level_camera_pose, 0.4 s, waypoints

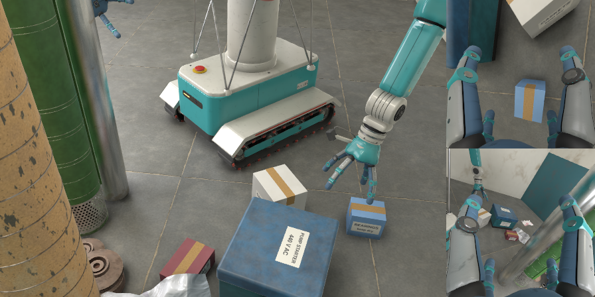R -318 379 1099, 62 7 -78, -77 24 -59, 126, tips 0 -73 123, 72 0 123, 0 72 123, -72 0 123. L 312 688 741, -29 93 -21, -54 2 84, 126, tips 0 73 123, 73 0 123, 0 -73 123, -73 0 123. Camera 840, 0 61 79, 100 0 0
R421595525562507422423524441126t500500500i500500500m500500500r500500500 L578672435471593479446502584126t500500500i500500500m500500500r500500500

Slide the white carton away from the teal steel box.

L569669435461592496487499599126r499500500
